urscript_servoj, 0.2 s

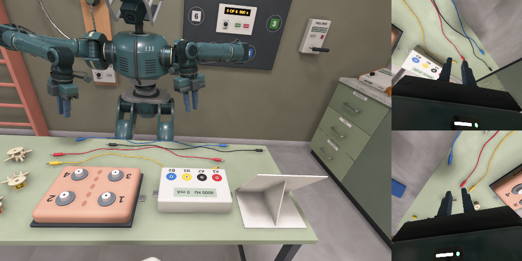R joints 111 47 -105 111 -85 91 -84, 441 -221 165, 9 -15 -98, 56 82 -8, 23. L joints 115 53 -100 108 -82 99 -93, 443 263 218, 9 15 -99, -55 83 7, 24. Torso joints 314. Base. Camera 1154 215 564, -84 9 -53, 5 100 9
servoj([1.9373, 0.8238, -1.8239, 1.9334, -1.4858, 1.5951, -1.4738]) # right
rq_move(202) # right
servoj([2.0087, 0.9204, -1.7500, 1.8814, -1.4289, 1.7210, -1.6302]) # left
rq_move(200) # left
set_torso([0.314])
set_base([0.000, 0.000, 0.0000])

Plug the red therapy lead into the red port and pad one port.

servoj([1.8982, 0.7930, -1.8680, 1.8836, -1.5620, 1.5697, -1.3320]) # right
servoj([1.9765, 0.9633, -1.8321, 1.8704, -1.5364, 1.6608, -1.5436]) # left
set_torso([0.313])
